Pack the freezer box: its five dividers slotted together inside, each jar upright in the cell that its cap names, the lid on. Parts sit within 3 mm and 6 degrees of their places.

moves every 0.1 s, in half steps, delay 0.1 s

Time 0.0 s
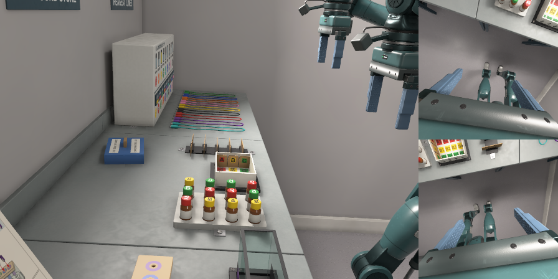C519 R585533520499600500495500600110e614489588 L587546428500600500494500600110e620500360

hold
B503500500
B512498499
B524497497
B536495495
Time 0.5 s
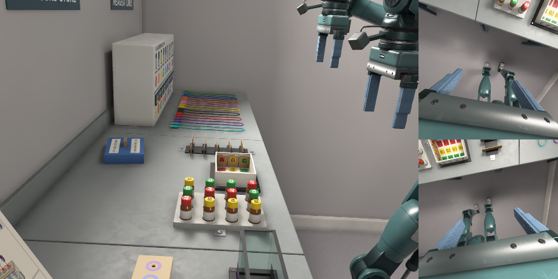C519 R580532520499600500496500600110e609489589 L582546428499600500495500600110e614500361

B546494494
B553492494
B559492493
B562491492
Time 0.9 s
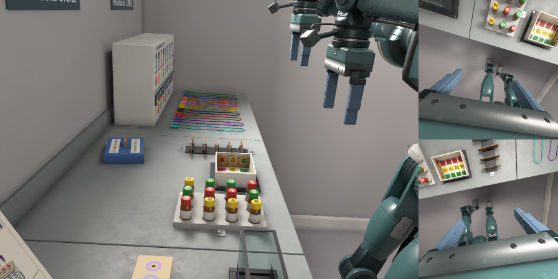C519 R558533524499600500498500600110e589489592 L558546432500600500497500600110e589500364

B564491492
B562492493
B558492493
B552493494
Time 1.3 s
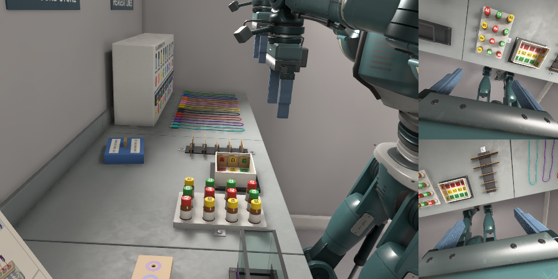C519 R534533529500600500500500600110e569489596 L533546437500600500499500600110e566500368

B544494495
B534495496
B524496497
B512498498
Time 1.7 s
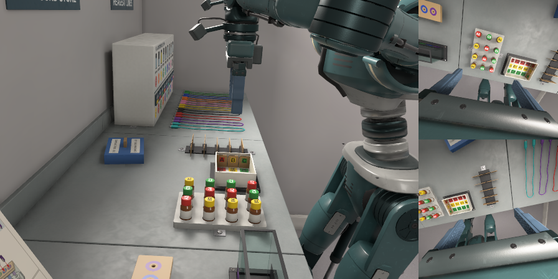C519 R516533533500600500501500600110e549489600 L513546441500600500500500600110e542500372

hold
hold
hold
hold
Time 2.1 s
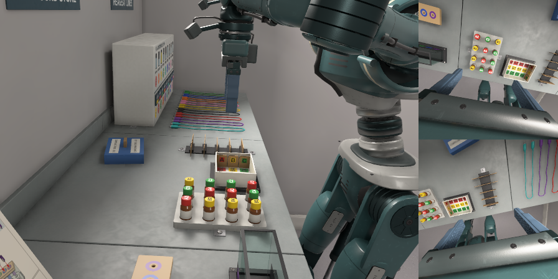C519 R516533533499600500501500600110e549489600 L513546441500600500500500600110e541500372

hold
hold
hold
R494516500500512500460 L500500483
R483536500500528500460 L499500464
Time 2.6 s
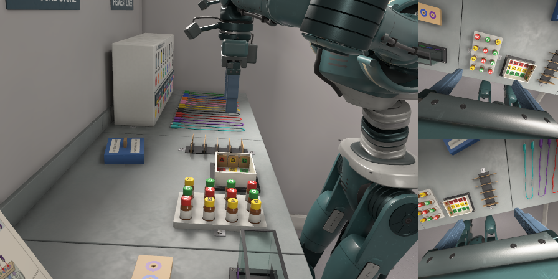C519 R516533533499600500501500600110e549489600 L513546441500600500500500600110e541500372

R474558499500546500460 L500500442
R468574499500558500460 L500500427
R464584501500566500460 L501500423
R462586502500568500460e481524490 L501500429
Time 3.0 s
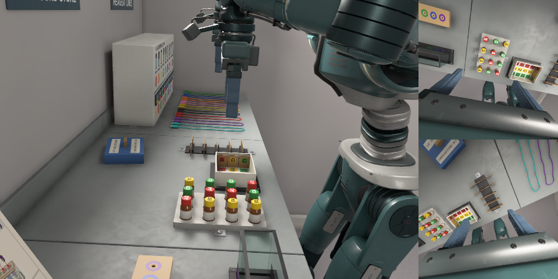C519 R509547534500600500539500592075e545495599 L512546428500600501500499600110e552503363

R462586502501568502460e481522488 L500500451
R462586502501568502460 L499500470
R462586502500568500465 L499500487
R462586502500570500500
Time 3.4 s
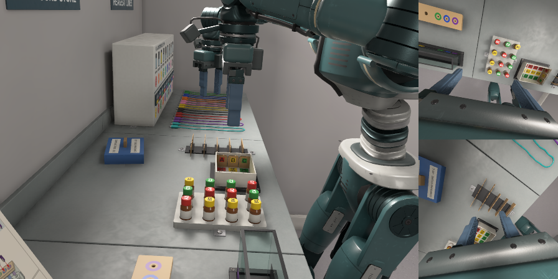C519 R501566534500600500579500561039e540501596 L512546418500600501500499600110e558504359

R462584502501570502500 L500500500
R464584501501566502500
R470576501500556500500
R479568501500544500500e485526482
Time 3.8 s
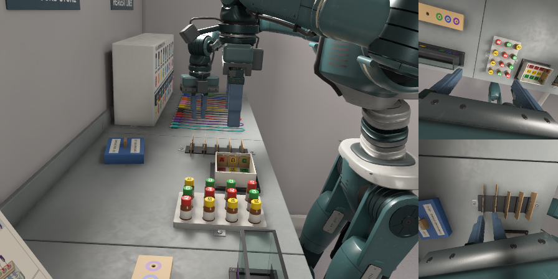C519 R493582534500600500598500520018e536508592 L512546418500600500500500600110e558504359

R487550501501524502500
R494534500
R497518499
hold
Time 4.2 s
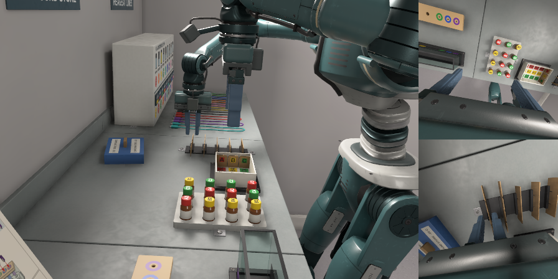C519 R490594534500600501600500499018e533513589 L512546418500600500500500600110e558504359

hold
hold
hold
R500514500498500501500
R502528499
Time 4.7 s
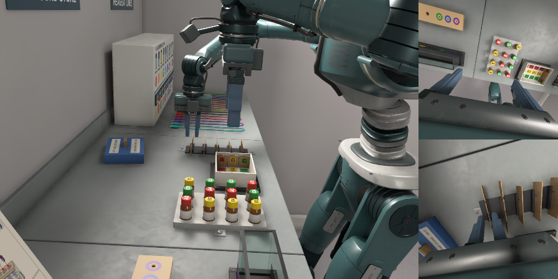C519 R490595534500600501600500499018e533513589 L512546418500600500500500600110e558504359

R503532501
R502526499
R500514500
hold
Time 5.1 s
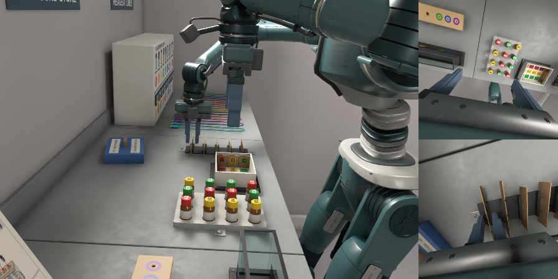C519 R490601534500600500600500499018e533516588 L512546418500600500500500600110e558504359

hold
R500500500500500500482
hold
hold
hold
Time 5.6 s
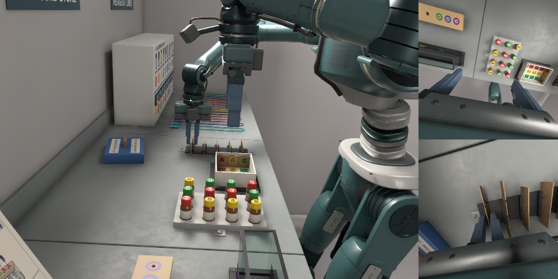C519 R490601534500600500600500499003e533516588 L512546418500600500500500600110e558504359

hold
hold
R500478500
R501456497
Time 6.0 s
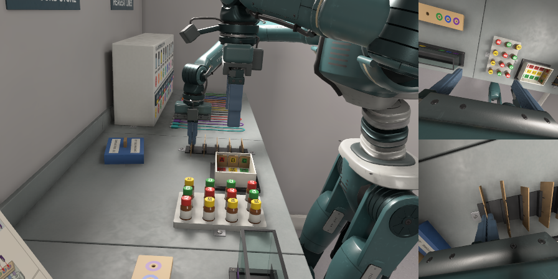C519 R490601534500600500600500499001e533516588 L512546418500600500500500600110e558504359

R510438481
R522434462
R533458434
R546486412499502498500e470488454
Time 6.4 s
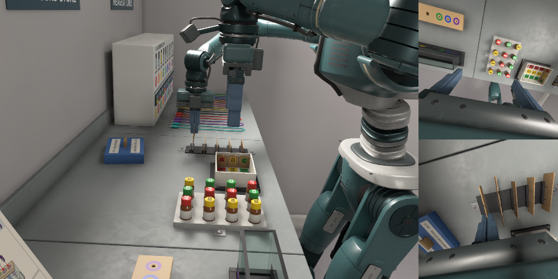C519 R493589530499600500600501499001e533511589 L512546418500600500500500600110e558504359

R553500403
R554502400500500500500
R553502403 L500500500
R551500404
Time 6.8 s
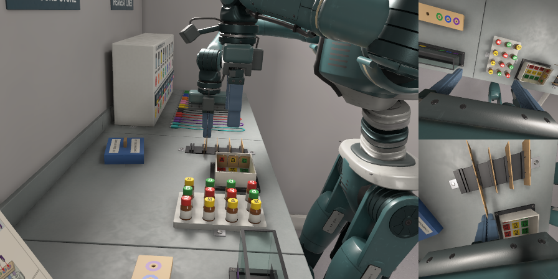C519 R505588507500600500600500499001e525510573 L512546418500600500500500600110e558504359

R549500409
R546502418
R533502440
R518500463
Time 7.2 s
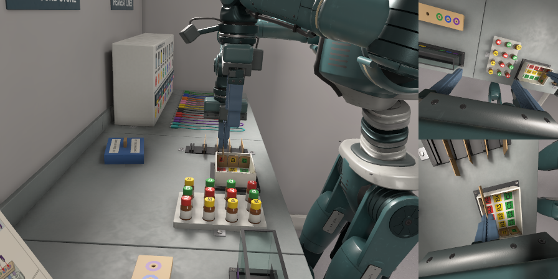C519 R515588488500600500600500499001e520512559 L512546418500600500500500600110e558504359

R509500484
hold
R500500500
hold
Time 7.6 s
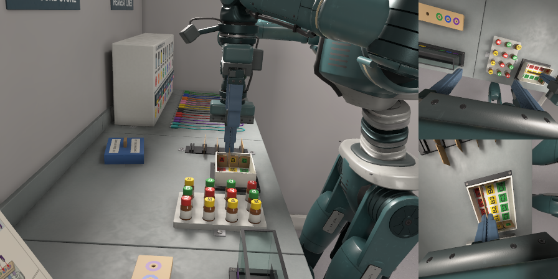C519 R517588485500600500600500499001e519512557 L512546418500600500500500600110e558504359

hold
R501512502
R501522502
R501526502
R500528500
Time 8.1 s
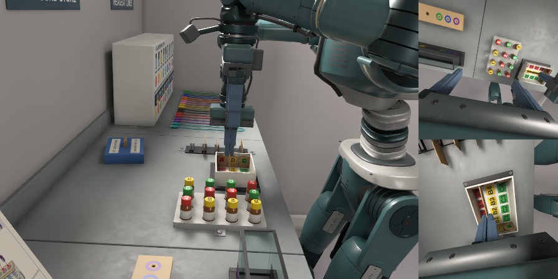C519 R517592485500600500600500499001e519514557 L512546418500600500500500600110e558504359

R502534499
R502538499e500514494
R500536500
R500530500
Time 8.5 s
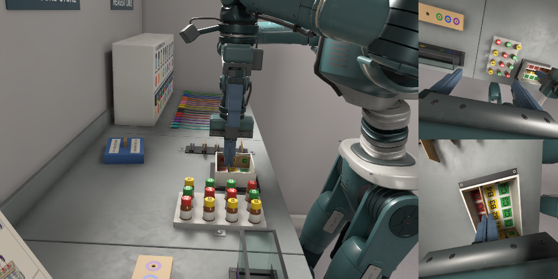C519 R517598485500600500600500499001e519517556 L512546418500600500500500600110e558504359

R500518500
hold
hold
hold
R500502500500500500513
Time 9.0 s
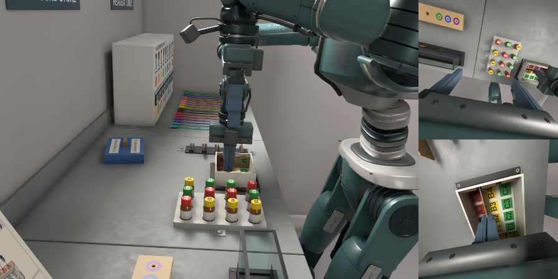C519 R517601485500600500600500499001e519519555 L512546418500600500500500600110e558504359

hold
hold
hold
R500490500
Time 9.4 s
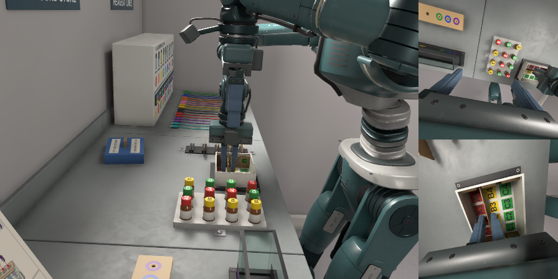C519 R517602485500600500600500499014e519520555 L512546418500600500500500600110e558504359

R500470500
R494456513500500500504
R488452535
R479462562
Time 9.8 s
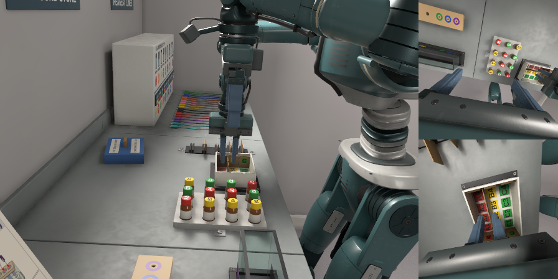C519 R516595487500600500600500499018e520516557 L512546418500600500500500600110e558504359

R472482583
R468498596
R467504598
R465504599
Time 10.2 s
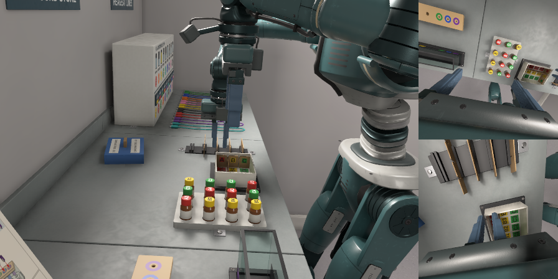C519 R510591505500600499600500499018e524512573 L512546418500600500500500600110e558504359

R465502599e539490569
R467502594e542488559
R471504586
R479508564
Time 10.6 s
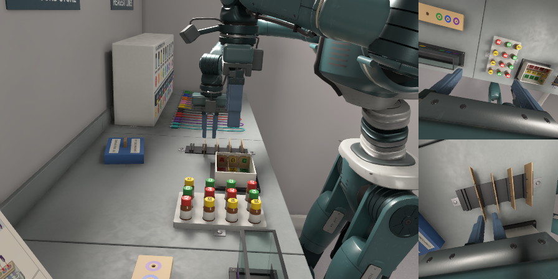C519 R503592526500600499600500499018e533510588 L512546418500600500500500600110e558504359

R486514537
R494516517
hold
hold
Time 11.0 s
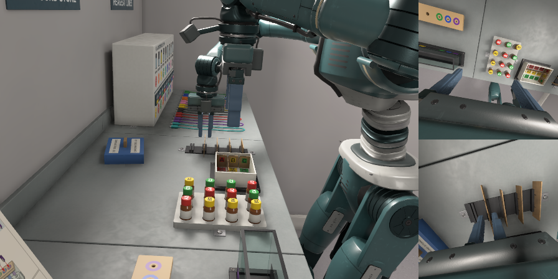C519 R500595534500600500600500499018e537512593 L512546418500600500500500600110e558505359

hold
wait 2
R500514500
R502530499
R502532499
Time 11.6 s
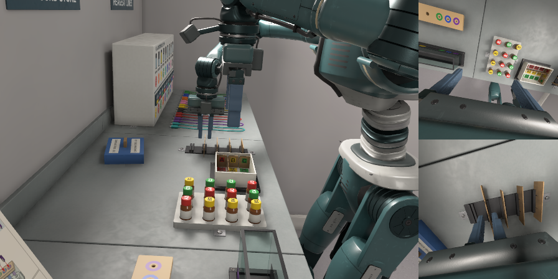C519 R501598534500600500600500499018e536513593 L512546418500600500500500600110e558505359

R500524500
R500514500
hold
hold
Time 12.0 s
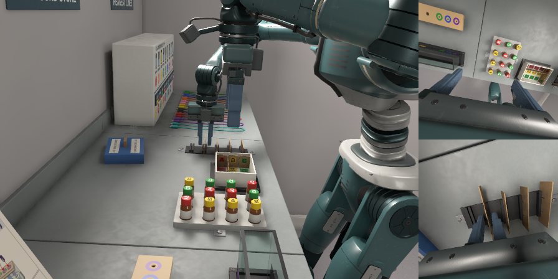C519 R500601534500600500600500499018e536515592 L512546418500600500500500600110e558505359

R500500500500500500482
hold
hold
hold
hold
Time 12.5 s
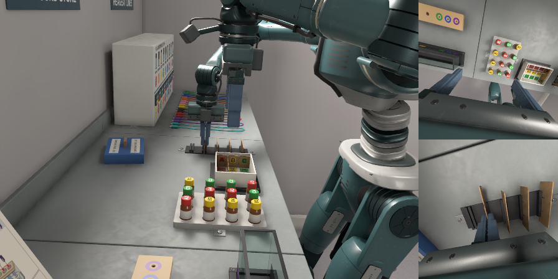C519 R500601534500600500600500499001e536515592 L512546418500600500500500600110e558505359

hold
R500480500
R501456497
R508438482
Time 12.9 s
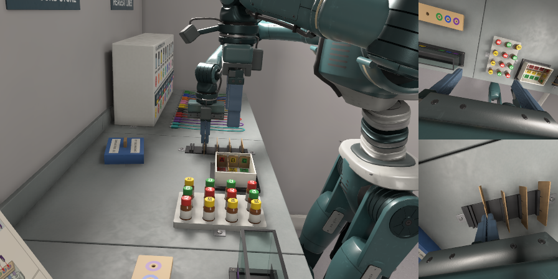C519 R500598534500600500600500499001e536514592 L512546418500600500500500600110e558505359

R520434462
R533458434e475474467
R543488411
R548504402
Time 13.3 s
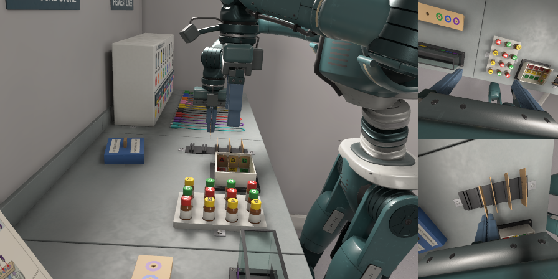C519 R506587523500600500600500499001e534508590 L512546418500600500500500600110e558504359

R550506402
R550504402
R548504402
R546504408
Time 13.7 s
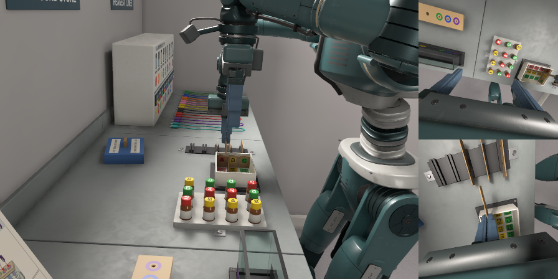C519 R517589501500600500600500499001e525510574 L512546418500600500500500600110e558504359

R540502419e474504420
R529500442
R519500465
R509500484
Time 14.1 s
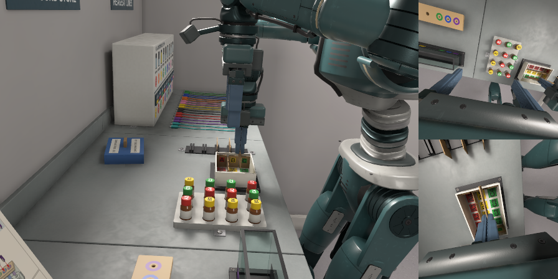C519 R525589485500600500600500499001e519512557 L512546418500600500500500600110e558504359

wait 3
R500500500
hold
hold
R500510500501500502500
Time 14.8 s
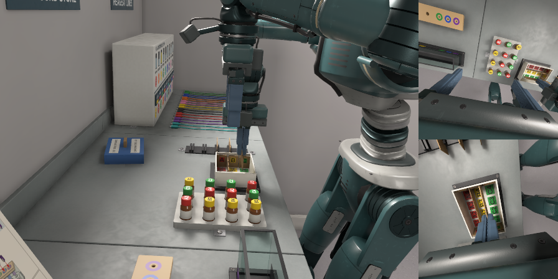C519 R525589485500600500600500499001e519512556 L512546418500600500500500600110e558504359

R500520500
R500526500
R500526500
R501532502
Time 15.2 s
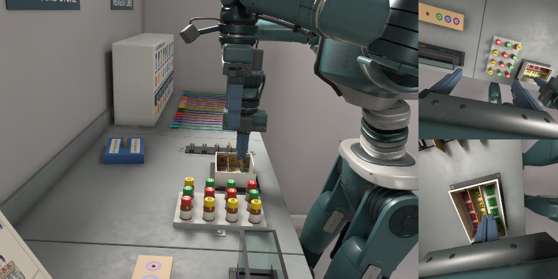C519 R525594485499600500600501499001e519515555 L512546418500600500500500600110e558504359

R501538502
R500534500
R500526500
R500514500
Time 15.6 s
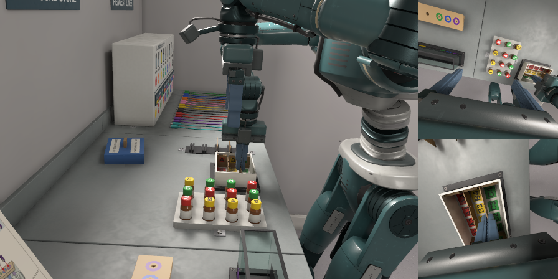C519 R525601485500600500600500499001e519518554 L512546418500600500500500600110e558504359

hold
hold
R500502500500500500513
hold
hold
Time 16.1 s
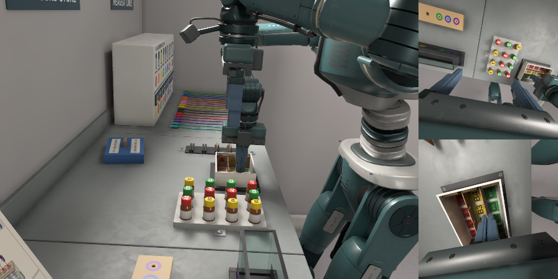C519 R525602485499600500600501499008e519520554 L512546418500600500500500600110e558504359

hold
R500488500
R500472500
R496458512500500500504
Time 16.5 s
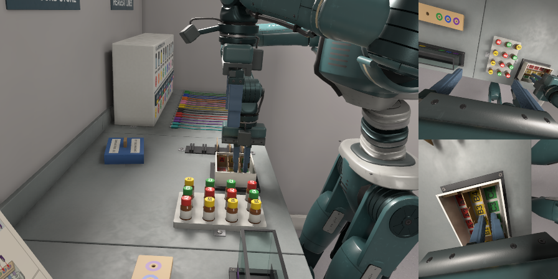C519 R525601485499600500600501499014e519519554 L512546418500600500500500600110e558504359

R488450535
R480460561
R476484582
R472498596
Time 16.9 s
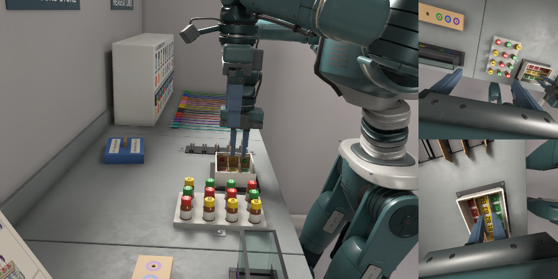C519 R522591494499600500600501499018e522512568 L512546418500600500500500600110e558504359

R469502599e539482590
R469502599
R471502599
R474502594
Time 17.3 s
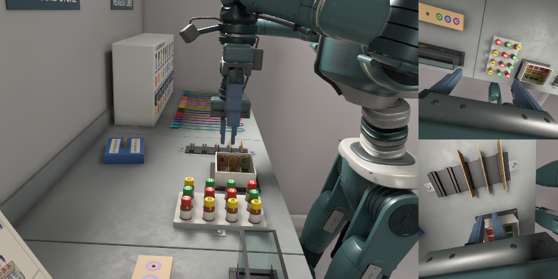C519 R516592516499600500600501499018e532509587 L512546418500600500500500600110e558504359

R473502587
R480508565
R489514538
R496514517
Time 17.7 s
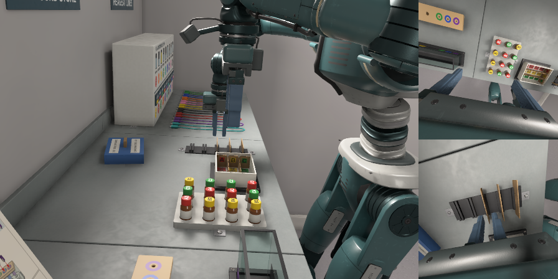C519 R511593532499600500600501499018e540510596 L512546418500600500500500600110e558504359

R498508505
hold
hold
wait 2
R499514498
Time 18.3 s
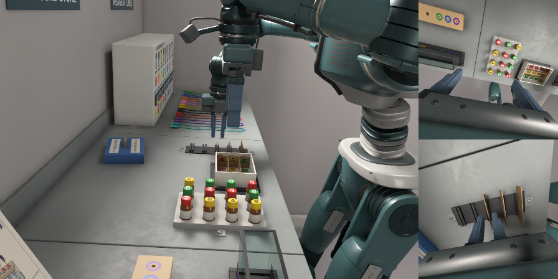C519 R510594534499600500600501499018e540510596 L512546418500600500500500600110e558504359

R499530498499500498500
R500534500
R500528500
R502516499
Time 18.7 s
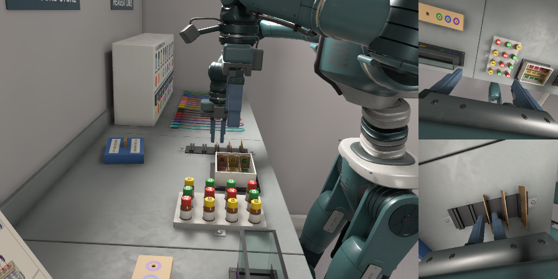C519 R510600534500600500600500499018e539514595 L512546418500600500500500600110e558504359

hold
hold
R500500500500500500482
hold
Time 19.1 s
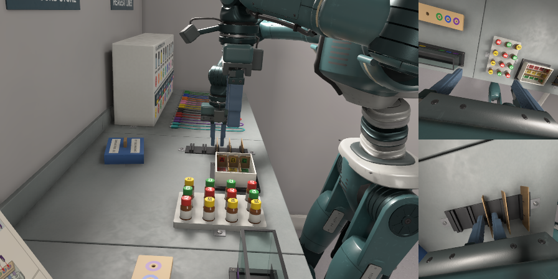C519 R510601533500600500600500499017e539514595 L512546418500600500500500600110e558504359

hold
hold
hold
hold
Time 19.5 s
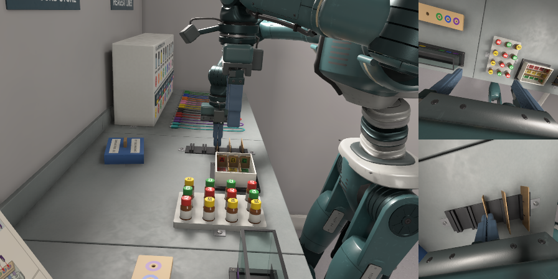C519 R510601533500600500600500499000e539514595 L512546418500600500500500600110e558504359

R500478500
R499456498
R501440487500494500500e500466500 Le502500499
R506436472500482500500
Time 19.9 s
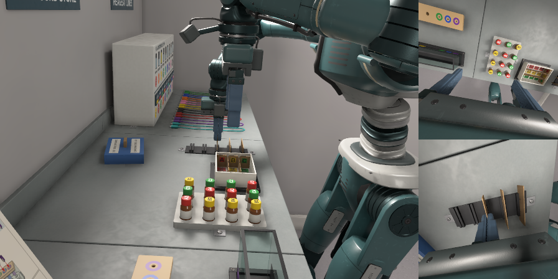C519 R511593532500600500600500500000e539510595 L512546418500600500500500600110e558504359

R511456444500462500500
R514484420500444500500
R516500406500434500500
R517504404500434500500
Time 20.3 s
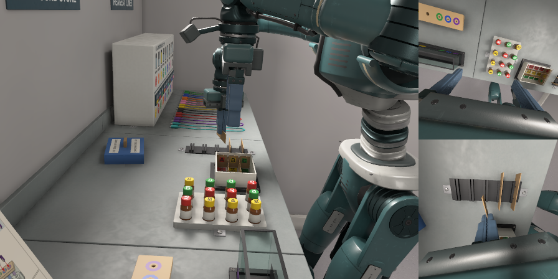C519 R513588519500600500595500532000e534507589 L512546418500600500500500600110e558504359

R519504405499434498500e454502417
R519502403499434498500e459498415
R516504402498434501500
R518504406498434501500
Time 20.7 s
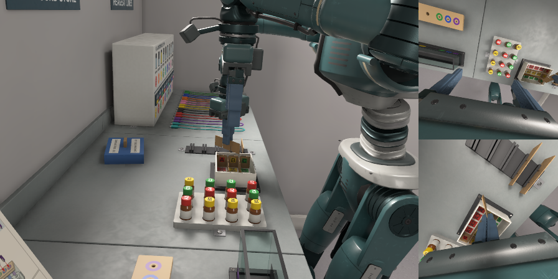C519 R517589495500600500563500578000e522508566 L512546418500600500500500600110e558504359

R516502413500438500500
R515502422500446500500
R510502443498462501500
R507500467498476501500
